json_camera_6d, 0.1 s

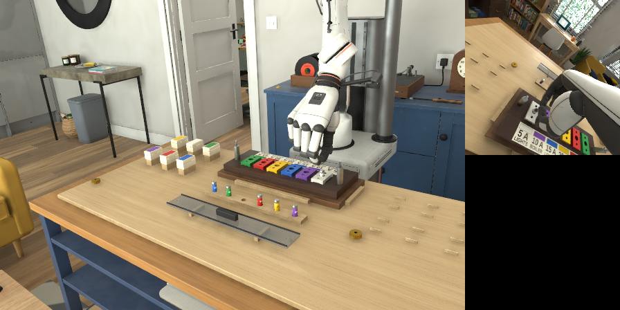R 227 20 1038, 7 92 38, -62 34 -71, 0, tips 25 56 155, 27 75 157, 9 62 105, -14 57 94, -31 56 84. Base. Camera 1358, -7 -93 -37
{"arm": {"position": [0.227, 0.020, 1.038], "rotation": [0.784, 0.182, -0.594, -0.617, 0.336, -0.711], "gripper": 0.000, "thumb": [0.025, 0.056, 0.155], "index": [0.027, 0.075, 0.157], "middle": [0.009, 0.062, 0.105], "ring": [-0.014, 0.057, 0.094], "little": [-0.031, 0.056, 0.084]}, "base": [0.000, 0.000, 0.000]}

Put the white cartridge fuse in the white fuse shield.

{"arm": {"position": [0.228, 0.023, 1.040], "rotation": [0.784, 0.182, -0.594, -0.617, 0.336, -0.711], "gripper": 0.000, "thumb": [0.025, 0.061, 0.152], "index": [0.027, 0.070, 0.154], "middle": [0.009, 0.062, 0.104], "ring": [-0.014, 0.057, 0.093], "little": [-0.030, 0.056, 0.084]}, "base": [0.000, 0.000, 0.000]}
